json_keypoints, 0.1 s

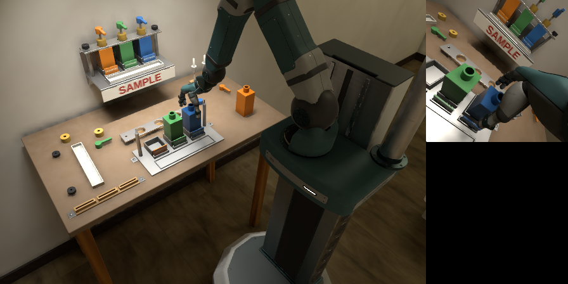R 109 -487 962, 4 0 -100, 1 -100 0, 86, tips 15 -6 124, 22 95 125, 4 95 125. Base. Camera 672 361 1720, -46 -58 -67, -79 61 2
{"arm": {"points": [104.0, -487.4, 1081.5, 108.7, -434.1, 961.7, 109.6, -540.3, 961.5], "thumb": [15.5, -5.9, 123.6], "index": [21.5, 95.4, 125.4], "middle": [4.1, 95.3, 125.0]}, "base": [0.0, 0.0, 0.000]}

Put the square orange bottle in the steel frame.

{"arm": {"points": [116.1, -479.7, 1104.9, 123.1, -427.3, 985.0, 124.0, -532.1, 985.1], "thumb": [15.2, -4.0, 124.2], "index": [21.4, 96.0, 125.2], "middle": [4.1, 96.0, 124.9]}, "base": [0.3, 0.0, 0.001]}
